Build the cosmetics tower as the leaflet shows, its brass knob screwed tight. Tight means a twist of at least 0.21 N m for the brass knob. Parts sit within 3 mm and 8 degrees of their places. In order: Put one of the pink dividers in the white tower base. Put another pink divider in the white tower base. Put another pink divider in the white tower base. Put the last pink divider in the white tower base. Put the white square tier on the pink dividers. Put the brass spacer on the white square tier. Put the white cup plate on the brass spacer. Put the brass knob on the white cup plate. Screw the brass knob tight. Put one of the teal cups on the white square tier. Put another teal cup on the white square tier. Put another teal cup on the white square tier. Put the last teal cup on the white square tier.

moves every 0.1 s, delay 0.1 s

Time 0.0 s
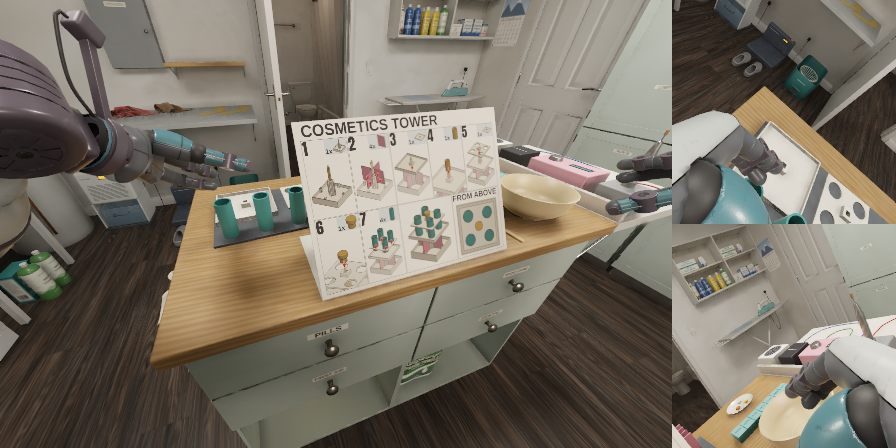C535 R614543337443548566571489570119t521487652i530630654m506630655e632625232 L450546354568549555573460445119t521513652i530370654m506370654e345571275 E507535

hold
R500499500e504496495 L500498500
R500495500e513487485 L500495500e504502502
R500490499e520477476 L500490499e506502504
R501485499e521470474 L501485499e507498504
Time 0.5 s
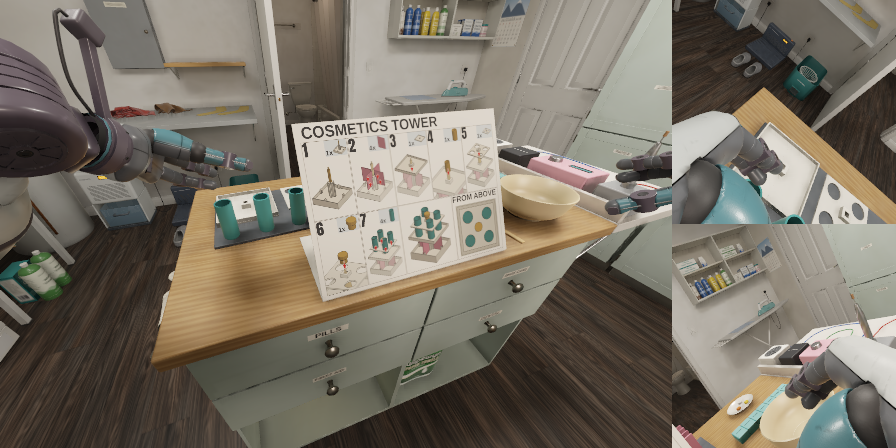C535 R614543337443548566571488569119t521487652i530630654m506630655e634624230 L450546355568549555573460444119t521513652i530370654m506370654e346573275 E507535

R500481499e519466476 L500481499e507492503
R500476499e517463478 L500477500e508489504
R500473499501500500500e517460480 L500474500e508486505
R500470500e518457483 L500469500501500500500e509484508
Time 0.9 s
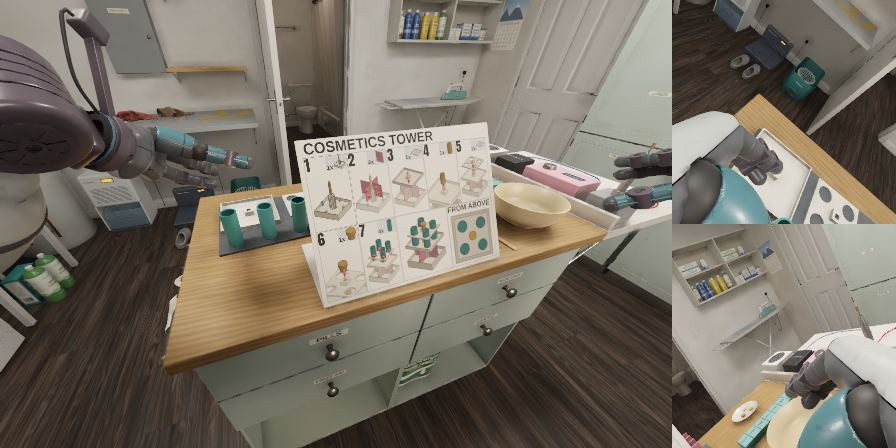C535 R614542339443548566571488569119t521487652i530630654m506630655e643618222 L450545356568549555573460444119t521513652i530370654m506370654e349578279 E507535

R500473500e514462487 L500472500e508485506
R500476500e510467490 L500476500e506485504
R501480500e506472491 L500481501e505485502
R500480500e505473492 L500480500e504484501
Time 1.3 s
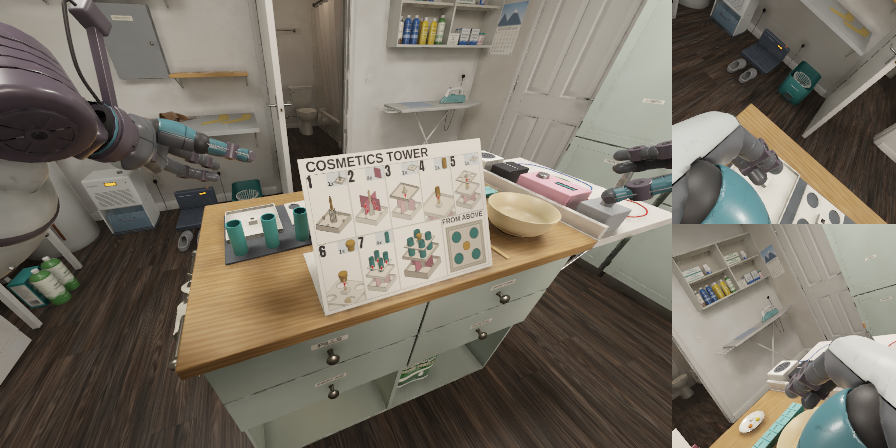C535 R614540341443548567571488570119t521487652i530630654m506630655e649611219 L450543358568548555573461444119t521513652i530370654m506370654e352581283 E507535

R500479500e505472492 L501479500e505483501
R500477500e506470492 L500476500e505482502
R501476500e505470493 L500477500e505482501
R500476499e505470493 L500476500e504481501
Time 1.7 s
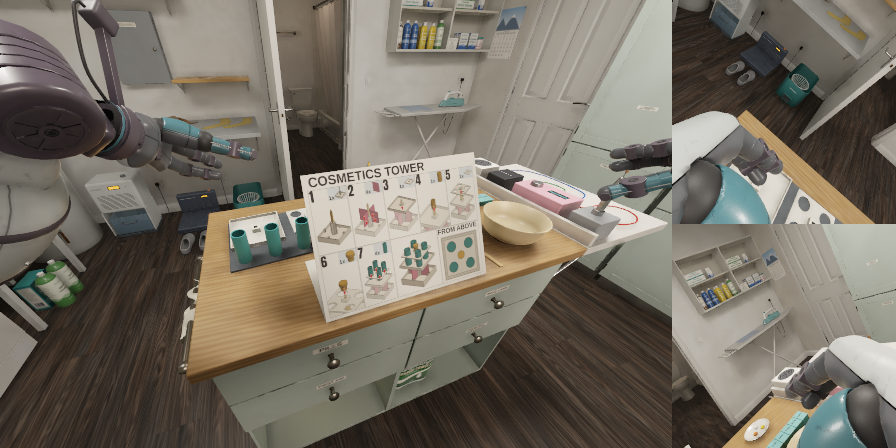C535 R614540343443547567571488570119t521487652i530630654m506630655e651608218 L450543360568548555573461444119t521513652i530370654m506370654e354583286 E507535

R500477499e504471493 L500477500e504481500
R500476499e505470493 L500476500e504481500
R500477500e504471493 L500477499e504481499
R500476500e504470493 L500476499e504480499
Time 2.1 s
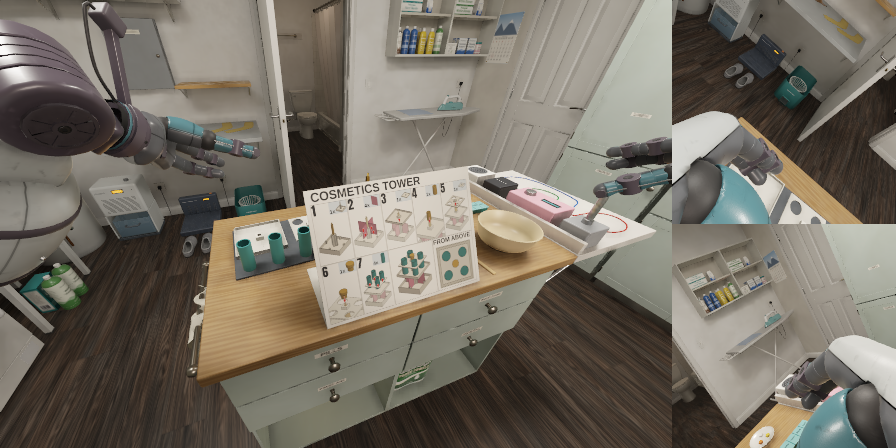C535 R615540346443547567571488570119t521487652i530630654m506630655e654606218 L451543363568548555573461444119t521513652i530370654m506370654e356585289 E507535

R500477500e502471493 L500477500e503480497
R500474499501500500500e503468492 L500474500501500500500e504479498
R500476499e502470492 L500476499e504480497
R500477499e502470492 L500477499e504480497
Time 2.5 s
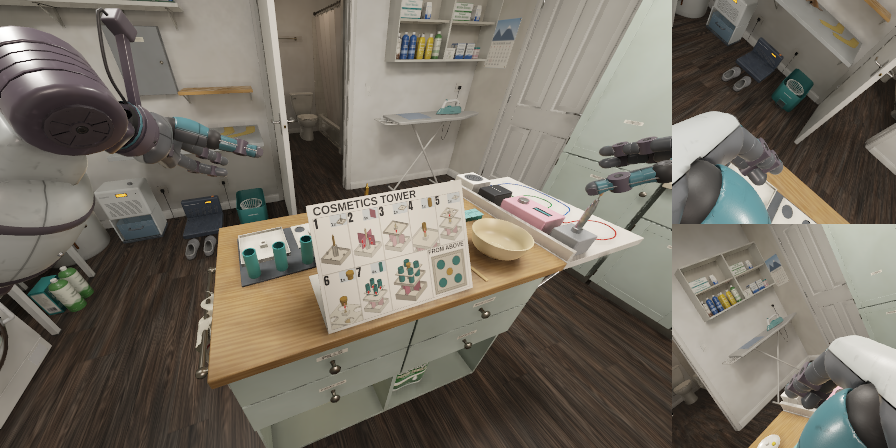C535 R615541349442547567571487570119t521487652i530630654m506630655e655604218 L451544366568548555573461444119t521513652i530370654m506370654e358587291 E507535

R500477500e502469493 L500477500e505480497
R500476500e502469492 L500477500e505479496
R500478499e501469492 L500478499e505480494
R500478499e501469491 L500478499e505480494
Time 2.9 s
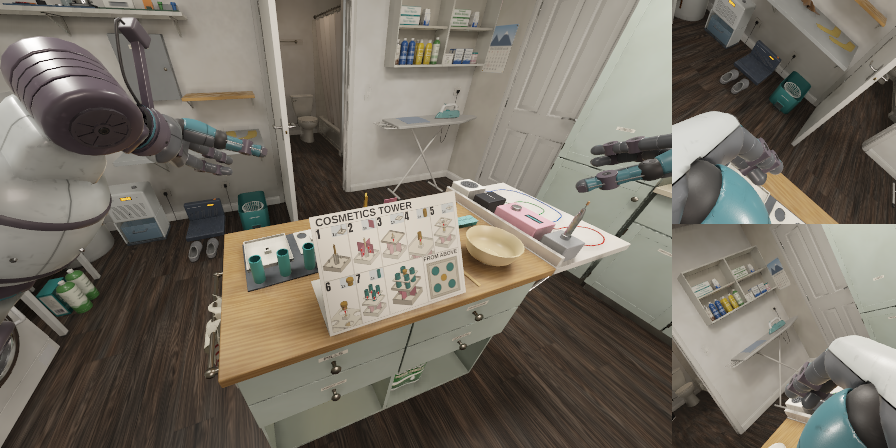C535 R616542354442547567571487570119t521487652i530630654m506630655e657603220 L452546371568548555573461444119t521513652i530370654m506370654e361591295 E507535

R500479499e502468490 L500479500e506481493
R501480500e502467490 L500480500e508483493
R500484501e502468489 L500483500e508485491
R500488501499500500500e501471488 L500488501e508487489
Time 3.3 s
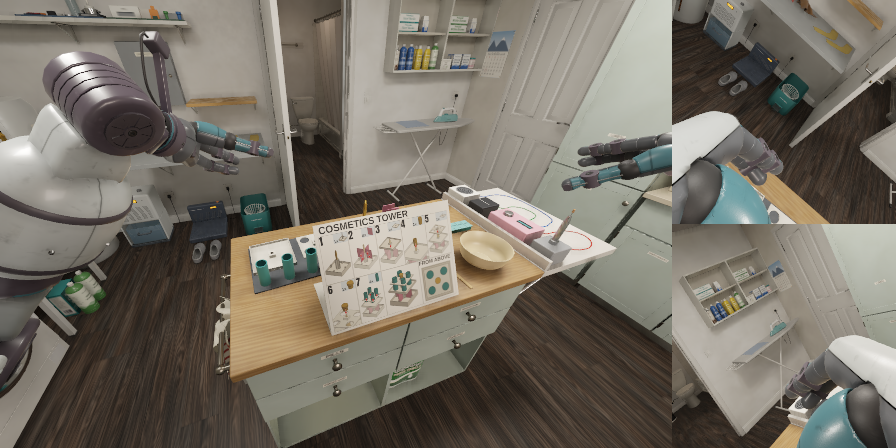C535 R617545361442547567571487570119t521487652i530630654m506630655e659602224 L453548379568548555573461443119t521514652i530370654m506370654e364594300 E507535

R500494501e501475489 L500495502499499501500e508493491
R500499502499501500500e503481491 L501500502e510501496
R501505502e504488494 L501504502498500500500e508506500
R501503502499500500500e503495498
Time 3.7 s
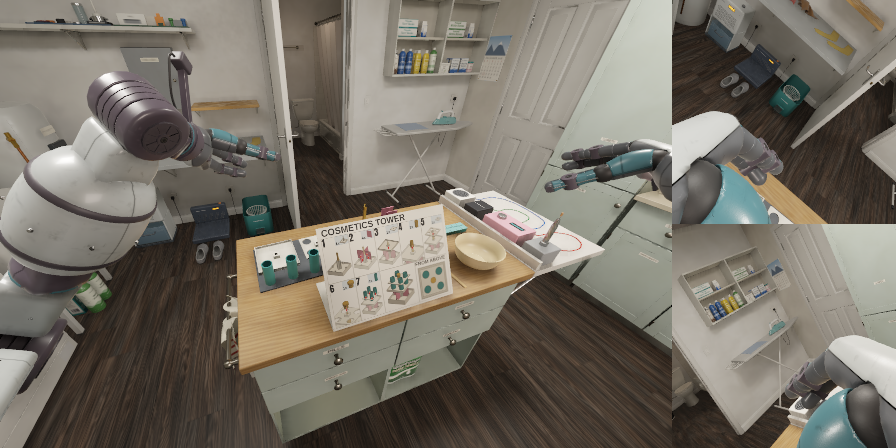C535 R618551369443548567571488569119t521487652i530630654m506630655e660598227 L454554387568549555573461444119t521514652i530370654m506370654e368598303 E507535

hold
hold
hold
E501500
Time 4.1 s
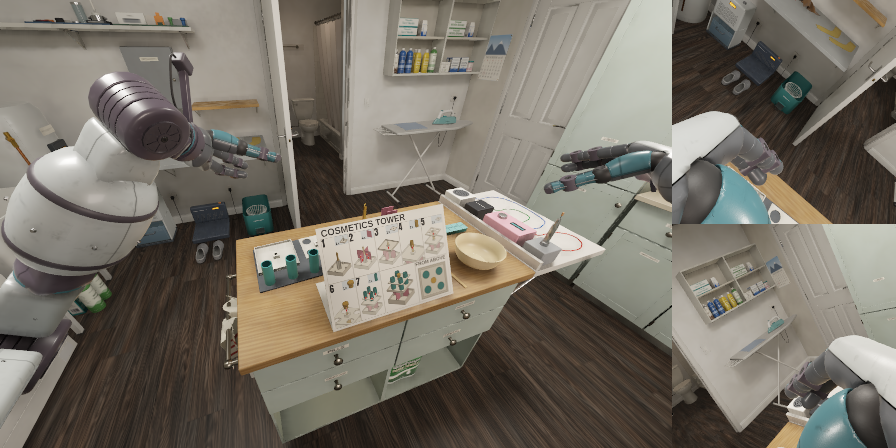C535 R618551369442548566571489570119t521487652i530630654m506630655e661597226 L454554386568549554573460445119t521514652i530370654m506370654e369599303 E507535

R500498499 E515502
E542505
E577510
E610514
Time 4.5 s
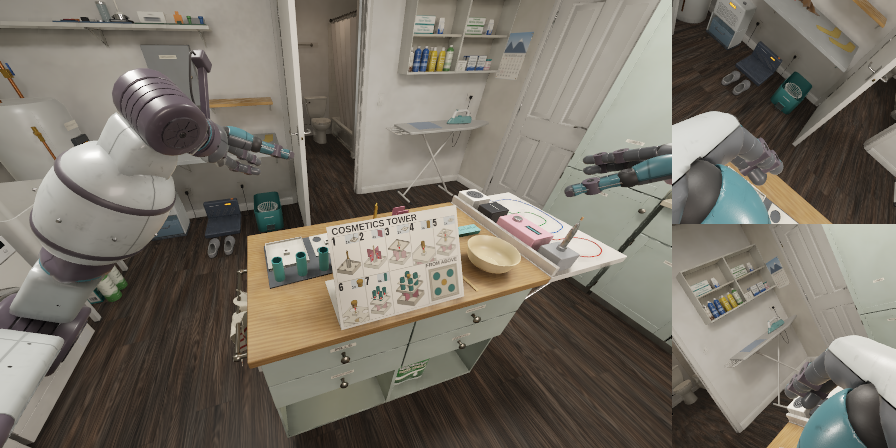C536 R629551359448548571576489564119t521487652i530630654m506630655e660597213 L467554389572549549568460439119t521514652i530370654m506370654e376599313 E512535

E634518
E643519
E637518
E615515
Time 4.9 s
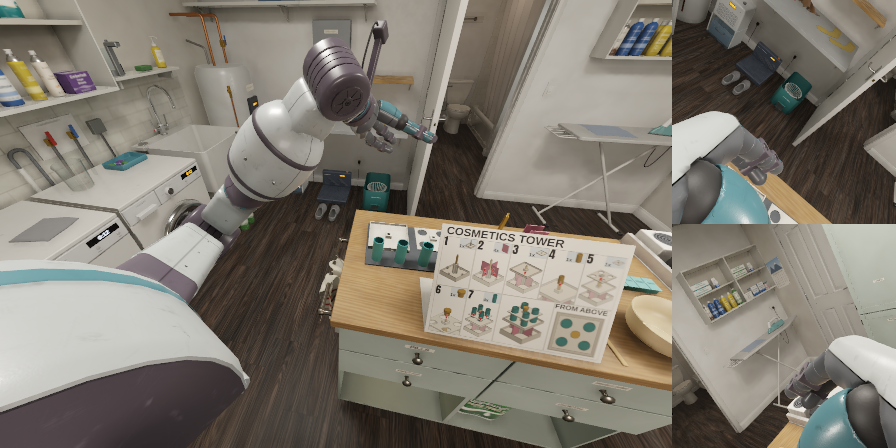C540 R677549278490548587598489517119t521487652i530630654m506630655e630595135 L552552385587549506528460413119t521514652i530370654m506370654e435598365 E542539

E581511
hold
hold
hold
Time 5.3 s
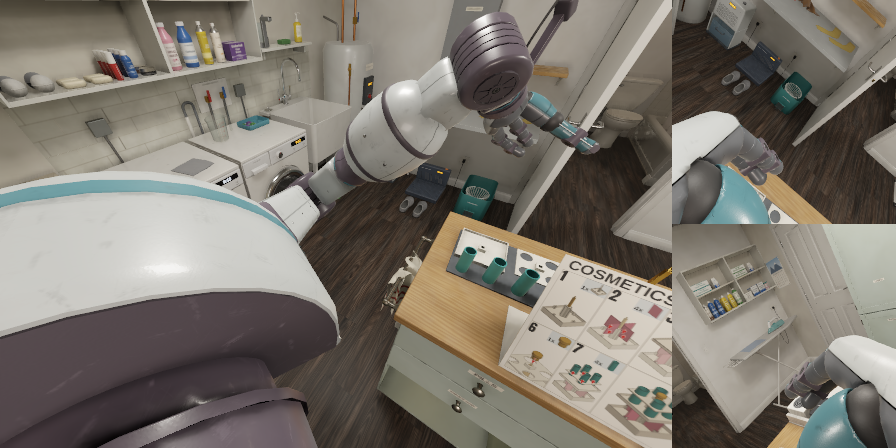C542 R682548216520548585598489483119t521487652i530630654m506630655e591594098 L601551360584549477498460408119t521514652i530370654m506370654e484597380 E561542

hold
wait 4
R499499502501500500500
R498499504502499501500 L500500500
R496499507504498503500e501498500
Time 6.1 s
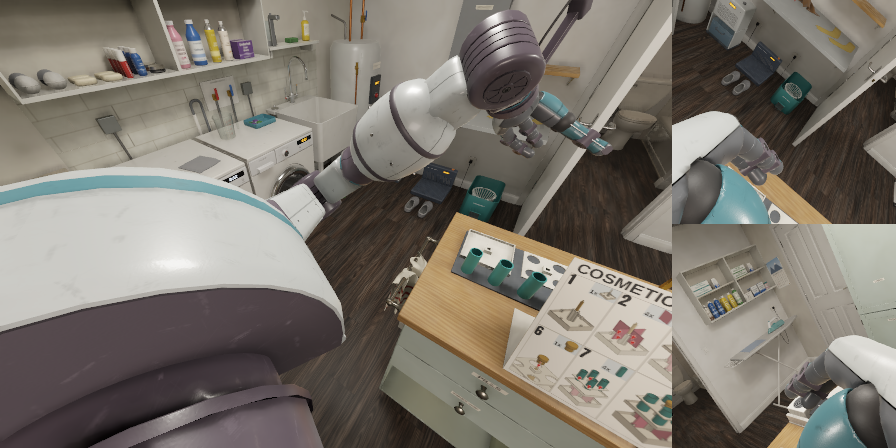C542 R682548214521548585598489482119t521487652i530630654m506630655e590594097 L602551358584549476496460408119t521514652i530370654m506370654e486597380 E562542

R494498510506497504500e501496499
R492497513507496506500e502497500
R490496516509495507500e503498502
R489495518510494509500e504498502
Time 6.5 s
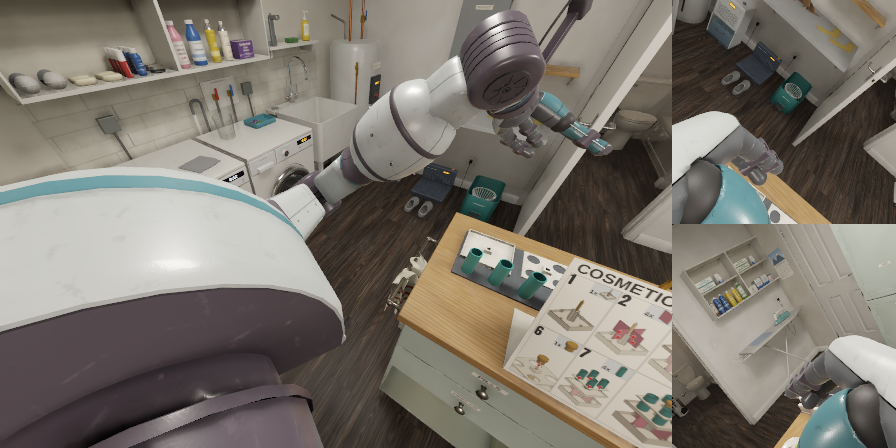C542 R680547218515543589599495485119t521487652i530630654m506630655e590594097 L602551358584549476496460408119t521514652i530370654m506370654e486597380 E562542

R487495520512493510500e504497502
R486493521514493512500e504497502
R484491522515493514500e504496502
R482490523516492516500e505496502
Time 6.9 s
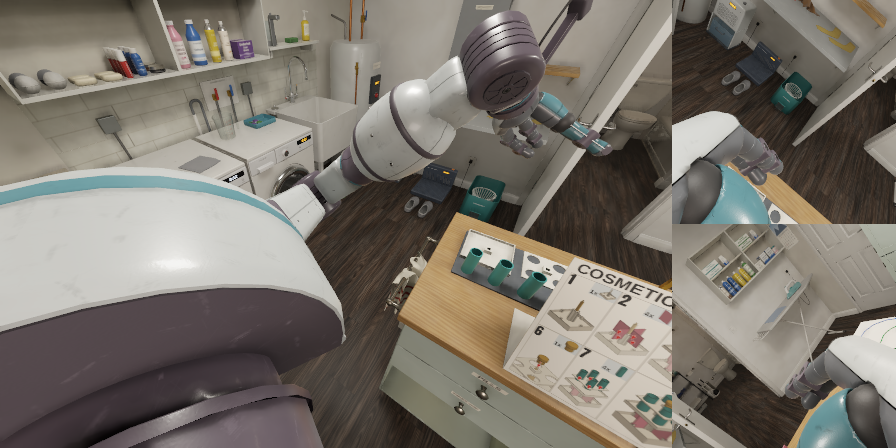C542 R674544227502529596599511494119t521487652i530630654m506630655e592593098 L602551358584549476497460408119t521514652i530370654m506370654e486597380 E562542

R481488523517491517500e505496502
R482487522518491519500e506496503
R482484521519491522500e506495503
R483484520519491524500e506494503
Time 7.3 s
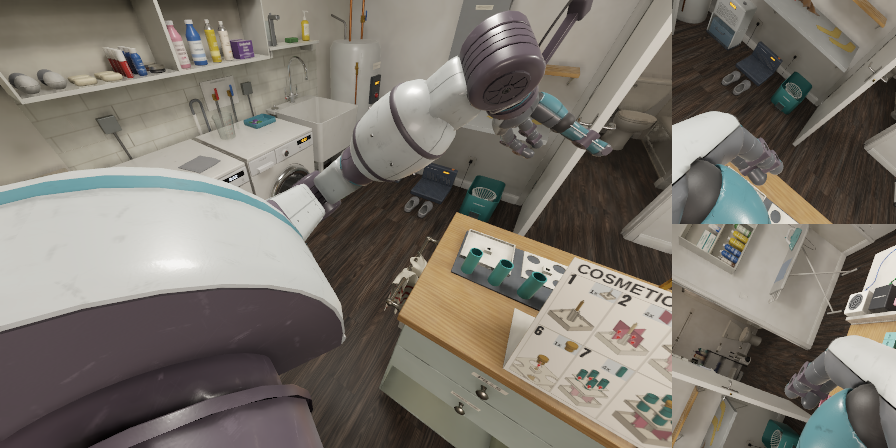C542 R666539236487505599594533511119t521486652i530630654m506630654e594591099 L602551358584549476496460408119t521514652i530370654m506370654e486597380 E562542

R484482519519491526500e506494503
R486480517520491529500e506494503
R488480515520491531500e506494503
R491481513520491533500e507494503
